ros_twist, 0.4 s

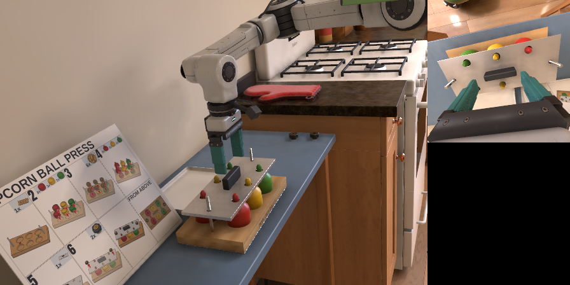R 750 117 149, 0 0 -100, 13 99 0, 92. Base. Camera 388 1077 598, 36 -86 -36, -93 -33 -14

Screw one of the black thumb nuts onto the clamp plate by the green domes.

twist: {linear: {x: -0.014, y: -0.125, z: 0.177}, angular: {x: 0.00, y: -0.01, z: -0.43}}
gripper: {position: 0.054}
cmd_vel: {linear: {x: 0.000, y: 0.000}, angular: {z: 0.000}}
